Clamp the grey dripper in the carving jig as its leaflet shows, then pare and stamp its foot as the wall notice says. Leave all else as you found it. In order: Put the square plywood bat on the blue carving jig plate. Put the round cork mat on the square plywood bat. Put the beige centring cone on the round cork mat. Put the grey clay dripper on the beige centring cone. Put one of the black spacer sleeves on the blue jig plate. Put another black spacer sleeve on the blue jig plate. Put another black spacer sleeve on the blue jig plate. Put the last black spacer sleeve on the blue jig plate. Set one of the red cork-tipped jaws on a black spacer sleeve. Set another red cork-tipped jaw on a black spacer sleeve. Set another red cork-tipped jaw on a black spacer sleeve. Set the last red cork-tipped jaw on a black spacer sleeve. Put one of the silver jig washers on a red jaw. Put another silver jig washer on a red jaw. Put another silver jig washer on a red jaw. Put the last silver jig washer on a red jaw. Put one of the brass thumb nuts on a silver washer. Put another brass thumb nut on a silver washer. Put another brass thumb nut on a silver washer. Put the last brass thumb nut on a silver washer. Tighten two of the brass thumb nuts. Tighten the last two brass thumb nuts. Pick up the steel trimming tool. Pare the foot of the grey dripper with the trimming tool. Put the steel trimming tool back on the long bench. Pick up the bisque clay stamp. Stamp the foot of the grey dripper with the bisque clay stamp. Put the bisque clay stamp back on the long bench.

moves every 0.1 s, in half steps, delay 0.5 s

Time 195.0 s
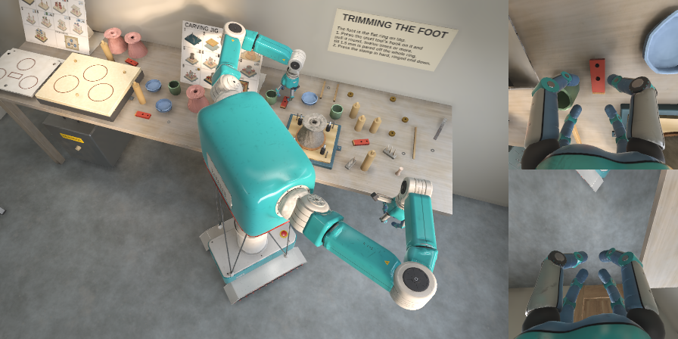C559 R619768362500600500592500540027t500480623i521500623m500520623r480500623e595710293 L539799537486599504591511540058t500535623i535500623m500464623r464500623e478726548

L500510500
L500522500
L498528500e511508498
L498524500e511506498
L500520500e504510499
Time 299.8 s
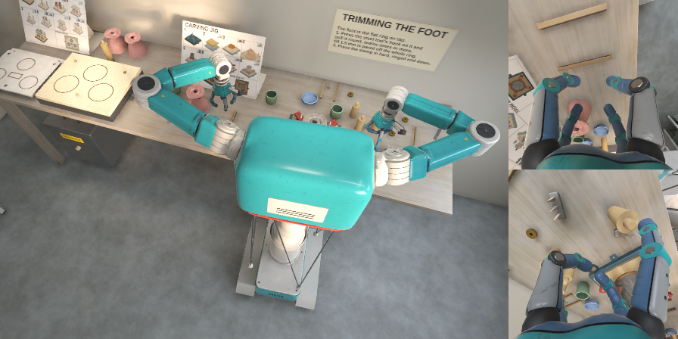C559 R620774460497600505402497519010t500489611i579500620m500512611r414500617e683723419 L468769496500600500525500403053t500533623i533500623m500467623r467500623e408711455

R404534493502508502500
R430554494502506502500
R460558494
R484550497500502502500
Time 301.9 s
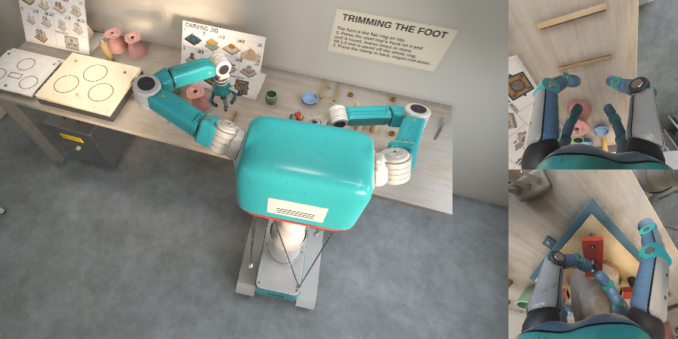C559 R576795458496600507406494533010t500489611i579500620m500512611r414500617e651743452 L468769496500600500525500403053t500533623i533500623m500467623r467500623e408711455

Rt500499500m500501500
Rt500498500m500502500
Rt500496500m500504500
R500498500t500494500i507500496m500504500r496500497
Ri512500493m500504500r495500496
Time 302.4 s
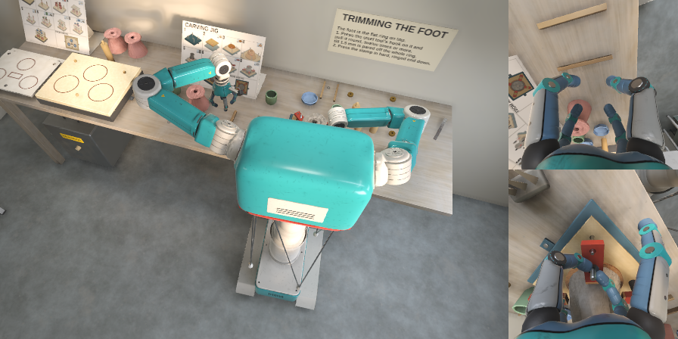C559 R576797458496600507406494533010t500489611i579500620m500512611r414500617e651744451 L468769496500600500525500403053t500533623i533500623m500467623r467500623e408711455

Ri513500492r496500497
Ri511500493r497500497
Ri507500495r497500497
Rr497500497
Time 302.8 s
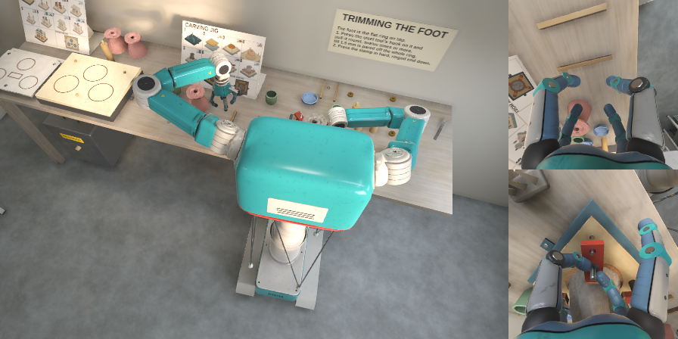C559 R577797458496600507406494533015t500486611i579500620m500515611r414500617e651744451 L468769496500600500525500403053t500533623i533500623m500467623r467500623e408711455

Rt500500501r495500496
Ri501500499r496500497
Rr495500496 Li501500500r499500501
Lt500506502i510500502m500494502r490500502
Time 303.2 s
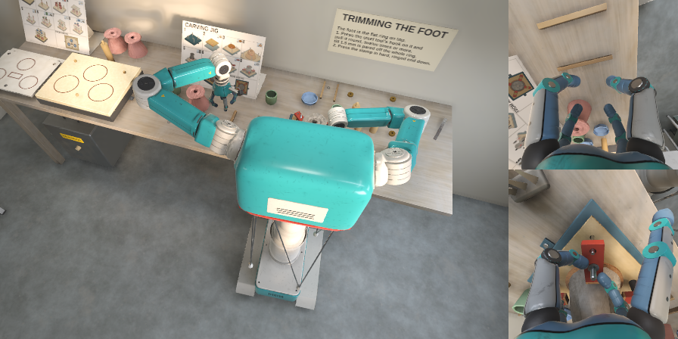C559 R577797458496600507406494533022t500482611i595500610m500518611r412500615e651744451 L468769496500600500525500403053t500533623i533500623m500467623r467500623e408711455

Rr497500497 Lt500519504i529500502m500482503r471500502
Rr497500497 Lt500531502i545500496m500469502r455500496
Rr497500497 Lt500530499i552500486m500469499r448500486
Rr495500496 Lt500524497i538500484m500475497r462500484
Lt500512497
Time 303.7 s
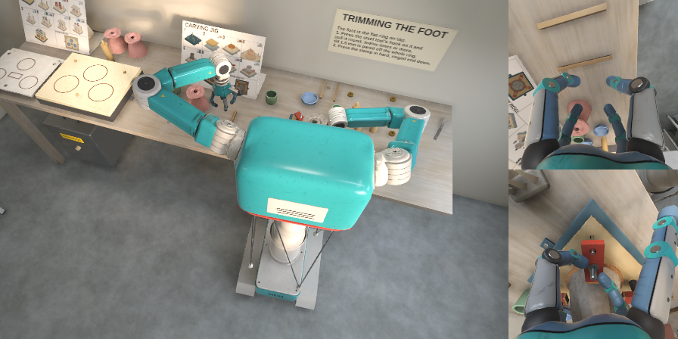C559 R577797458496600507406494533022t500482611i596500609m500518611r409500613e651744451 L468769496500600500525500403053t500533623i533500623m500467623r467500623e408711455

Li510500492r491500493
Li505500496m500498499r494500495
R498494498 L498498500t500496500m500504500r495500496
R501474496 L487498502500496500500t500487500m500512500
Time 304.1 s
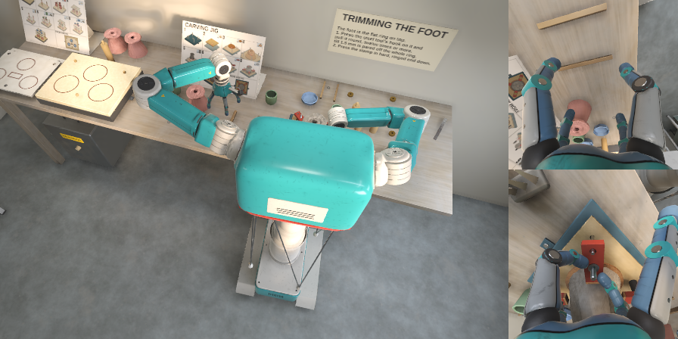C559 R577797458496600507406494533022t500482611i596500609m500518611r409500613e651744451 L468769496500600500525500403114t500564625i581500619m500437626r418500619e408711455

R503446495 L475498503500492500500
R506416493 L469500502500488500500t500490499m500510499
R514398491 L465500503500486500500t500493499m500510499
R553412492 L454500505500484500500t500495500m500510500
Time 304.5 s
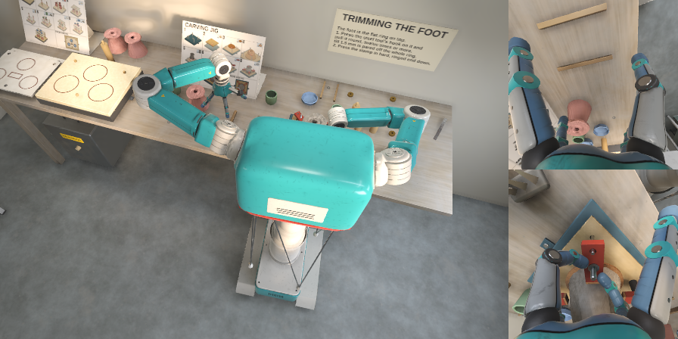C559 R577797458496600507406494533022t500482611i596500609m500518611r404500609e651744451 L468769496500600500525500403126t500572623i595500609m500427623r407500611e408711455

R595440497498500498500 L445502507500482500500t500495500m500511500
R620466500496500497500 L444502507502480500500t500495500m500512500
R626480501495500497500 L441502509502478500500t500493500m500511497
R626486501495500497500 L437502510500478500500t500492500m500512494
